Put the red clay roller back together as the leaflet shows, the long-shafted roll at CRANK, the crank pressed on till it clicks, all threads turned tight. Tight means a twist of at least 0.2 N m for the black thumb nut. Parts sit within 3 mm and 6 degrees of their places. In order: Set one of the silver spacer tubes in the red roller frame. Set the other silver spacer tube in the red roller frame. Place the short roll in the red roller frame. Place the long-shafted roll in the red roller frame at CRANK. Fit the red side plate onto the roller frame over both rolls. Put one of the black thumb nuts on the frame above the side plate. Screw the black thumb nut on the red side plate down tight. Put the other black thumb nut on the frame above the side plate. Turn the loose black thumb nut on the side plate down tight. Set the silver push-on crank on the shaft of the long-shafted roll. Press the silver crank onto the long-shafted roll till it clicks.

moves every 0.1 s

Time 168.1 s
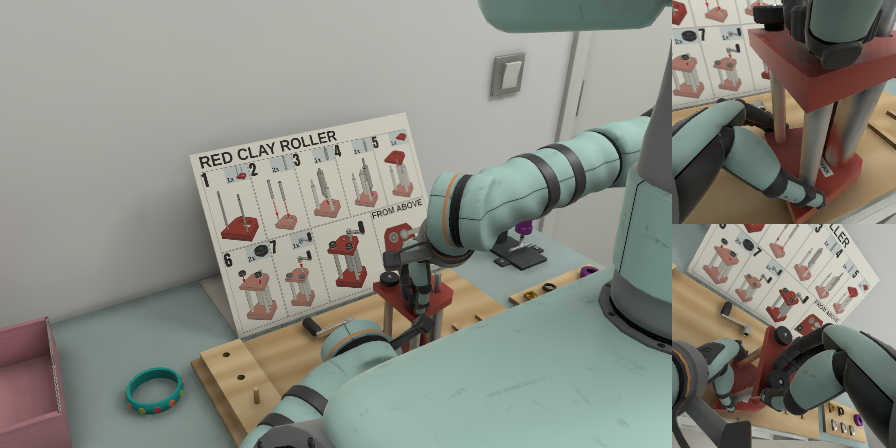C529 R525618410500600500474500597024t513520604i518557605m503557606e600568415 L521649418559573534552498414076t515506604i520419607m506416607e466623321

R503499499500447500500t500497500i500503500m500503500
R502499499500445500500i500504500m500505500
R500499499500445500500m500503500
R499499500500445500500
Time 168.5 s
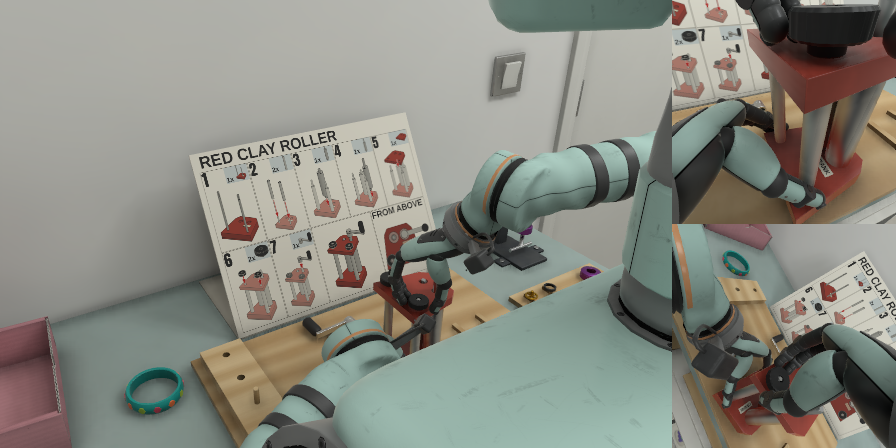C529 R526618409502600500412502547031t512518604i518561605m503562606e618566409 L521649418559574534552498415076t515506604i520419607m505416607e466623321

R499498500500446501500
R499497501499446502500t500505500i499496500m500494499
R500498501499446501500
R499498500499456501500t500505500i500496500m500494499
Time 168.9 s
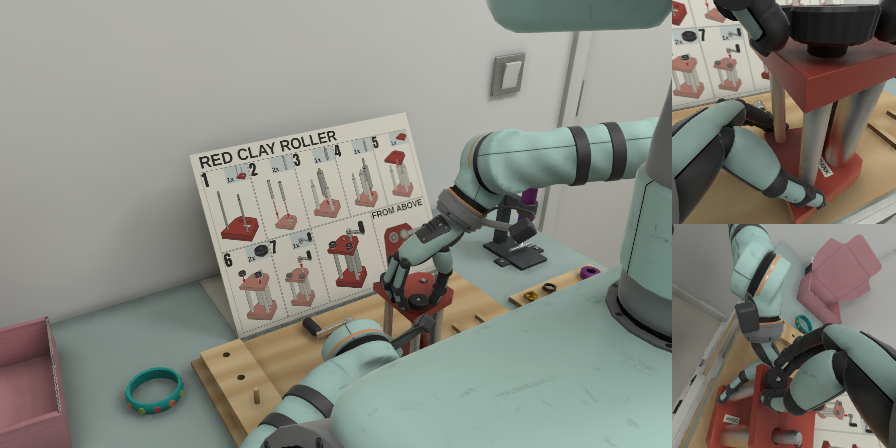C529 R526618410501600501405502468025t513521604i518559605m503558605e618565410 L521649418559574534552498415076t515506604i520419607m505416607e466623321

R498497499499477502500t500504500i500496500m500495500
R498497499500493501500t500499500i500496500m500496500
Ri500496500m500495500
Rm500501500
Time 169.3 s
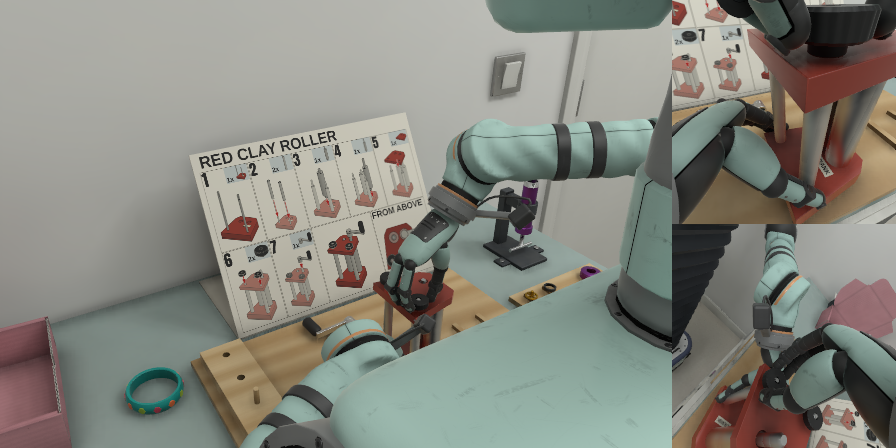C529 R526618410500600500414500449022t514520605i518555605m503554605e615567411 L521649418559574534552498415076t515506604i520419607m505416607e466623321

R500499499500510500500t499507499i500499500m500499500
R500500500500532499500t500511498i500497499m500498499
R500500500500547499500t501514497i500495498m500496498
R500499499500551500500t501512497
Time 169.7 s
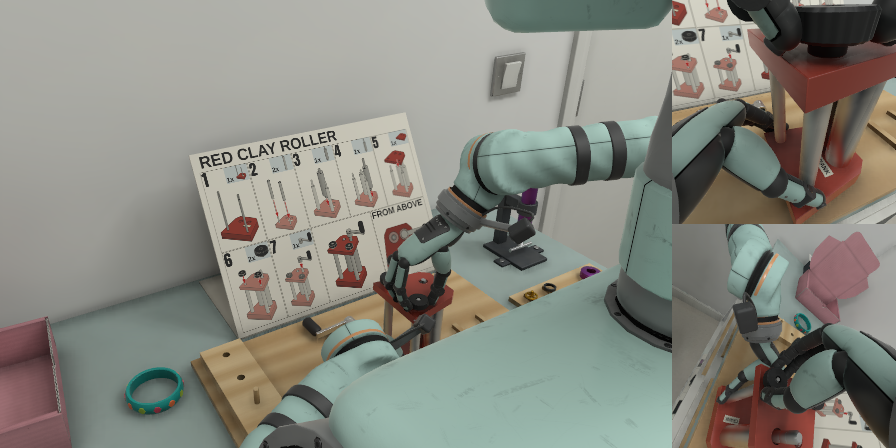C529 R526618410502600500401502489020t513522604i518555605m503554606e619563409 L521649418559574534552498415076t515506604i520419607m505416607e466623321

R499499499500552500500i499493498m500494498
R498499499501553500500
R498499499501554501500
R499499500501554501500
